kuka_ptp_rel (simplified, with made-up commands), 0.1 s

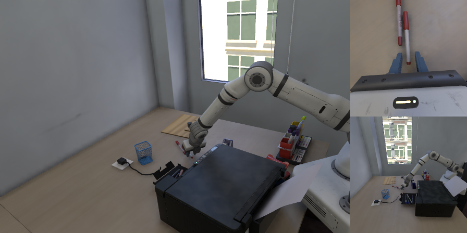R joints -49 58 84 -55 24 90, 579 477 24, 50 6 -86, 12 -99 0, 30. Torso joints 485. Base. Camera -523 786 785, 88 -19 -43, -26 -96 -9

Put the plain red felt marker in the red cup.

PTP_REL {A1 0.01, A2 0.28, A3 -0.05, A4 -0.43, A5 -0.13, A6 0.46}
